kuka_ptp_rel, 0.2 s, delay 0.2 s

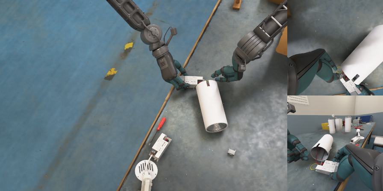R joints 61 1 -115 64 -7 -14 138, 483 213 23, -16 61 -77, 93 35 8, 34, tips 13 22 124, 24 71 125, 7 71 124, -10 43 56. L joints 28 70 -61 100 81 -53 131, 442 320 50, 25 -78 -58, 20 -54 82, 4, tips 15 -33 124, 16 -60 125, 7 -44 74, -10 -40 66. Torso joints 409. Base. Camera 1242 498 1352, -42 -27 -87, -42 90 -8

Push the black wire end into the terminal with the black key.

R: PTP_REL {A1 0.81, A2 -0.82, A3 -1.35, A4 -0.61, A5 1.75, A6 0.40, A7 0.20}
R: GRIP(19.0)
L: GRIP(3.5)
